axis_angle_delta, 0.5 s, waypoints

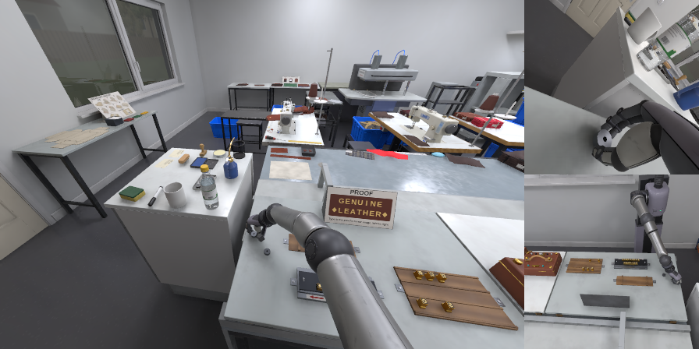R 645 33 20, 0 0 -100, 63 77 0, 19, tips 13 23 104, 20 55 106, 6 55 105, -8 34 52. Base. Camera 141 -1 671, 82 0 -57, 0 -100 0

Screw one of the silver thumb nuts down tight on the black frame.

position: -5.7 -5.1 4.3; rotation: -0.01 0.00 1.00 45.3; gripper: 0.3; thumb: 0.1 1.1 -0.3; index: -0.1 -0.5 -0.1; middle: 0.0 -0.6 -0.2; ring: 0.0 0.1 -0.3
base: 0.1 0.1 0.0
